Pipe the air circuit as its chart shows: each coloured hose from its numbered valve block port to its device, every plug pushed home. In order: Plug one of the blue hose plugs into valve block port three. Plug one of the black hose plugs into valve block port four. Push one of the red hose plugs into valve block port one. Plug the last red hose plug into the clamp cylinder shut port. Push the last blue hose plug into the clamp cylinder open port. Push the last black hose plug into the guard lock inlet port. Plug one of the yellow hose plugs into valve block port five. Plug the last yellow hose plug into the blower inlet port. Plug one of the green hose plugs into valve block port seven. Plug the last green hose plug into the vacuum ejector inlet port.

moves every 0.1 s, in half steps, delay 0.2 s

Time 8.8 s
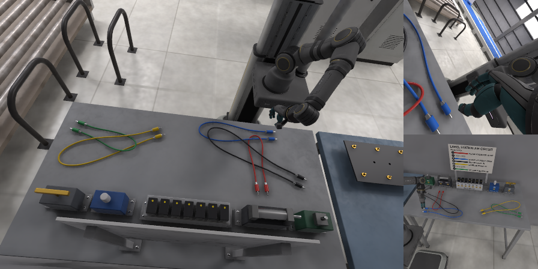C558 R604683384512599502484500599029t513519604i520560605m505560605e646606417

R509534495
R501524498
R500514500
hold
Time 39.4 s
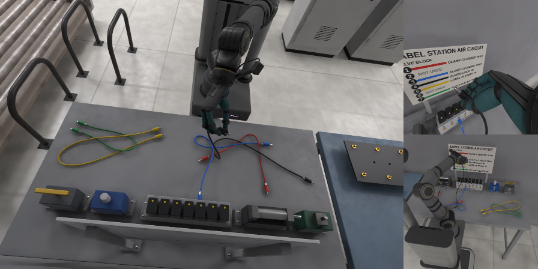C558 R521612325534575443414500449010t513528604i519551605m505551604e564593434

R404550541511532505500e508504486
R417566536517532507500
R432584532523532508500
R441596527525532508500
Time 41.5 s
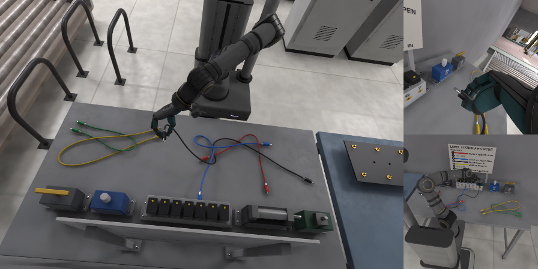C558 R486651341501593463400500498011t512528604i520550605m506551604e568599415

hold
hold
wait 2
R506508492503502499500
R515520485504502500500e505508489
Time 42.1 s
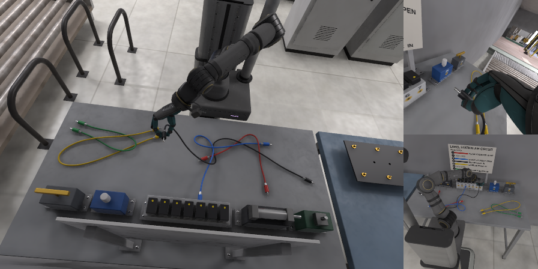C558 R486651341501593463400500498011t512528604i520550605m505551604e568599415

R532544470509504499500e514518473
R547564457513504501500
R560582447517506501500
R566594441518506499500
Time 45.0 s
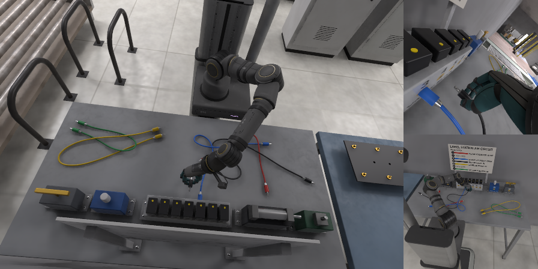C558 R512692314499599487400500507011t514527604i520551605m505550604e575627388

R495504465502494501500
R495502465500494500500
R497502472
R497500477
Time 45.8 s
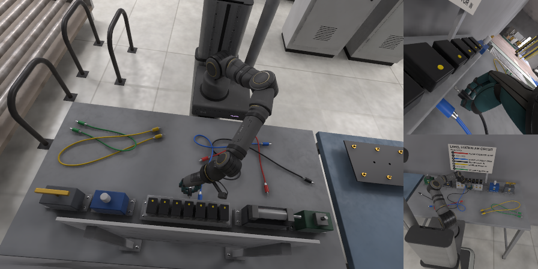C558 R511693306500599488400500503010t513528604i520551605m504551604e570630383

R498498495
hold
hold
hold
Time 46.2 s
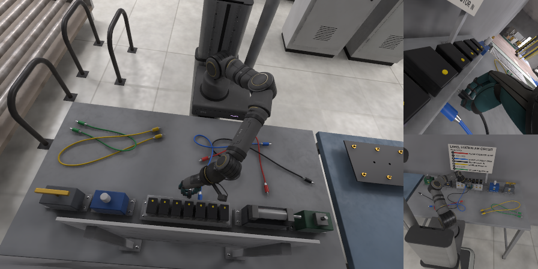C558 R511693304500599488400500503010t513528604i520551605m504551604e570631382

R499500497t501524490i498487495m500489495
R500500496t501525489i498486495
R498500495t501526488i498485494m500488494
R499500493t502526488
R499500491
R500500489
R502500486
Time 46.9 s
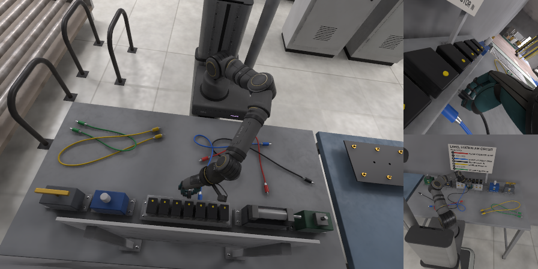C558 R511693304500599488400500503010t512528604i521551605m504551604e569631381

R503500484
R505502483
R506502481
R510502482
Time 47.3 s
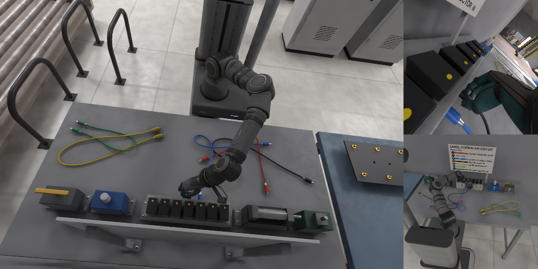C558 R511693303499599488400500503010t512528604i521551605m504551604e568632380

R510502482
hold
R506500487
R503500488
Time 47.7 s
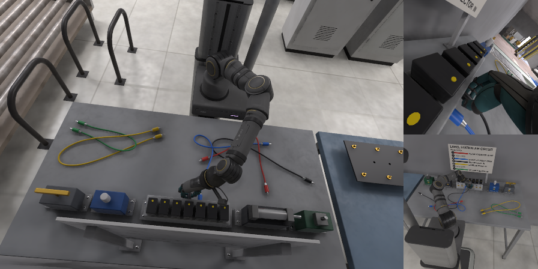C558 R511693301499599488400500504010t512529604i521551605m504551604e567633380

R501500487
R502500486
R504502485t504525489
hold
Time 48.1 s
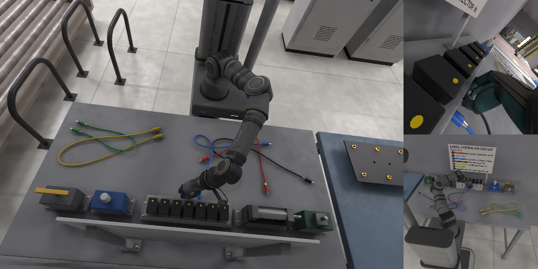C558 R511693301499599488400500504010t511529604i521551605m504551604e567633379

hold
hold
R503500493t506525489i497484493
R503500499
R501500503
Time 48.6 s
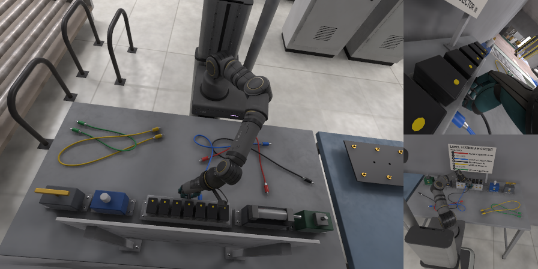C558 R511693301499599489400500504010t510529604i521551605m504551604e567633379

R499500506
hold
hold
hold
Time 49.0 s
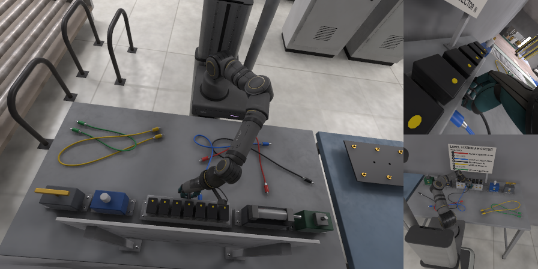C558 R511693301500599488400500503010t512528604i522551605m505551604e568632380

hold
Rt503520492i496488495m500491496
Rt501507498i498496499m500497499
Rt500499500i501500500m500501500
Rt500499500i501501500
Rt500498500i501501500m500501500
Rt500498500i500502500m500502500
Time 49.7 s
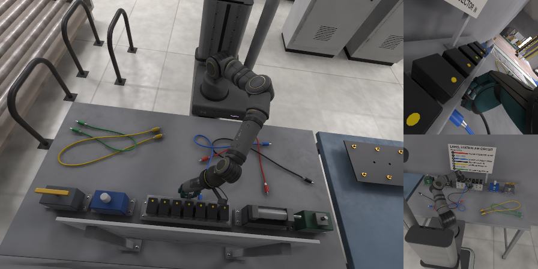C558 R511693302500599488400500503013t513527604i522553606m505552605e568632380

Rt500494500i500505500m500506500
R498498499t500493500i499507499m500508500
Ri498505499m500505500
Ri498502500
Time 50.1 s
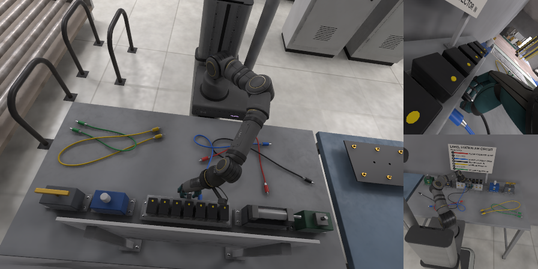C558 R511693302500599488400500503024t513522604i522558605m505558605e568632380

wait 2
R498500499
R499500502
R499498506
R500494515
R500488526
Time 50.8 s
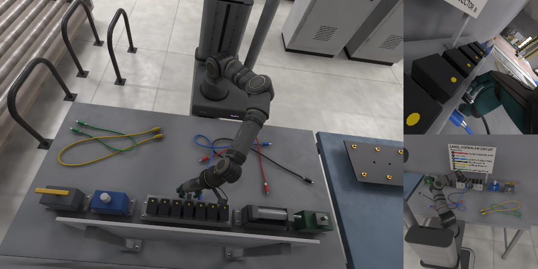C558 R511693302500599488400500503028t513519604i520560605m505560605e568632380

R500484535
R500482539
R501486533
R501490522
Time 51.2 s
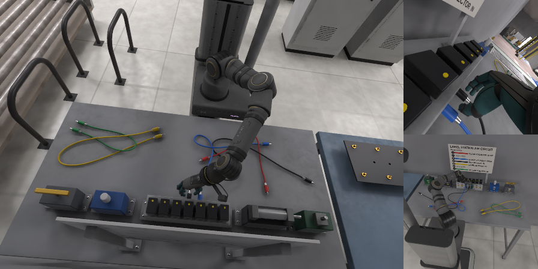C558 R511691305500599488400500503028t513519604i520560605m505560605e571629384

R499494513
R499496508
hold
R498498504
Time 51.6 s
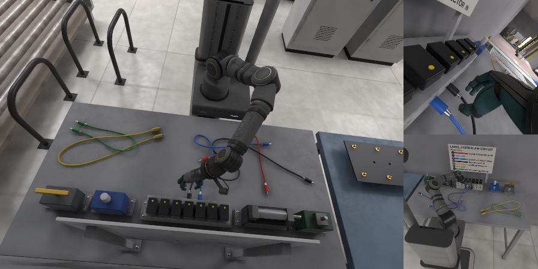C558 R511690309500599488400500503028t513519604i520560605m505560605e572626386

R499498502
R499498502
hold
hold
hold
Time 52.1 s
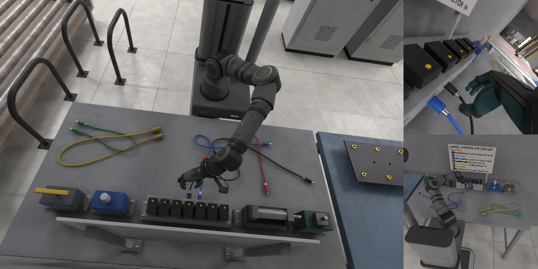C558 R512689310500599488400500503028t513519604i520560605m505560605e572626386

hold
R497494501
R499486502
R499474506
R499464513e507486514
R500458526
R501458538
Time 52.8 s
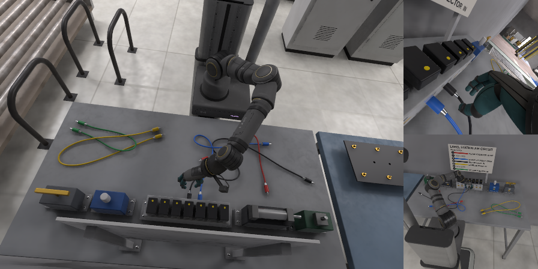C558 R512687310500599488400500503028t513519604i520560605m505560605e573625387

R502466540
R501476538
hold
R499494513
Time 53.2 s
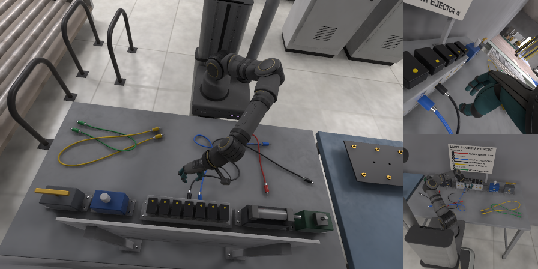C558 R512681316500599488400500503028t513519604i520560605m505560605e575620392

hold
R499498502
hold
hold
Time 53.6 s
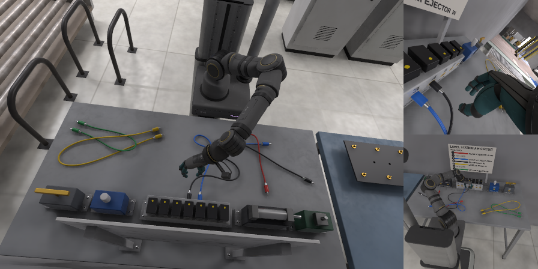C558 R512680318500599488400500503028t513519604i520560605m505560605e576619393

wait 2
B500508500
B500521500
B500536500
B500547500
B500555500
